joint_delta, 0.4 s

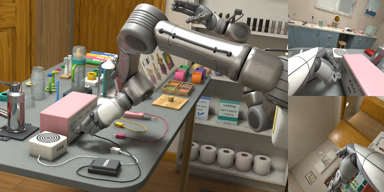R joints 19 27 39 120 -114 53 -125, 572 -365 385, 65 76 8, 70 -63 34, 104, tips 9 -10 133, 25 112 135, 7 113 135, -11 113 131. L joints 103 22 -119 79 -110 87 16, 705 126 48, 71 10 -69, 14 -99 0, 4, tips 16 -36 133, 17 -64 135, 7 -49 67, -11 -46 60. Torso joints 674. Camera -19 1338 652, 37 -87 -32, -91 -41 7

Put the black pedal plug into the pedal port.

R501500498498499499499500 L494497499479494492488496t504466485i507533483m500500500r500500500
